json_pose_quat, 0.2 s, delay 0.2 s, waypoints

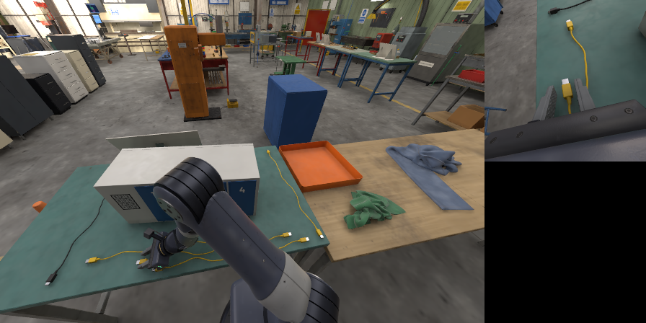R 253 503 26, -10 81 -57, 99 12 1, 33. Base. Head -4 42. Camera 24 149 707, 74 -6 -67, -7 -100 0
{"arm": {"position": [0.253, 0.503, 0.026], "rotation": [0.345, -0.587, -0.665, -0.308], "gripper": 0.033}, "base": [0.000, 0.000, 0.000], "head": [-0.074, 0.735]}

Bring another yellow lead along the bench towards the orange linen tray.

{"arm": {"position": [0.253, 0.504, 0.015], "rotation": [0.344, -0.589, -0.662, -0.310]}, "base": [0.001, 0.000, 0.000]}
